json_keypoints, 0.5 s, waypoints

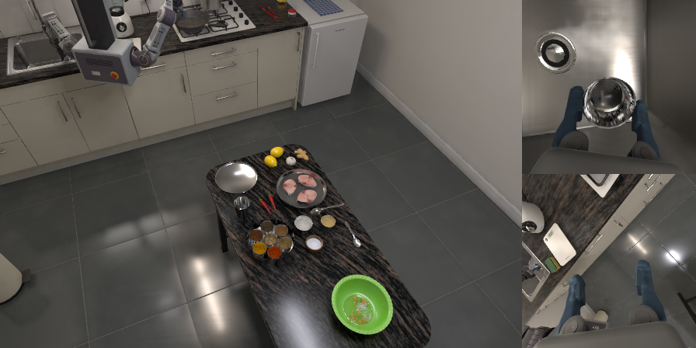R 402 -293 1239, 28 27 -92, 4 -96 -27, 72. L 372 557 859, 29 6 -95, 21 -98 1, 68. Base. Camera -1699 -1168 2305, 65 10 -76, 17 -99 1
{"right": {"points": [368.4, -326.3, 1349.3, 400.4, -249.3, 1251.5, 403.8, -337.7, 1226.2]}, "left": {"points": [337.1, 550.2, 973.5, 381.8, 514.1, 859.3, 362.9, 600.3, 858.7]}, "base": [0.0, 0.0, 0.000]}

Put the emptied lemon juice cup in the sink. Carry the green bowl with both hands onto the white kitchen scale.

{"right": {"points": [368.3, -326.4, 1349.2, 400.3, -249.3, 1251.5, 403.8, -337.7, 1226.2]}, "left": {"points": [341.4, 553.0, 901.2, 383.7, 521.6, 786.4, 366.3, 598.5, 786.0]}}
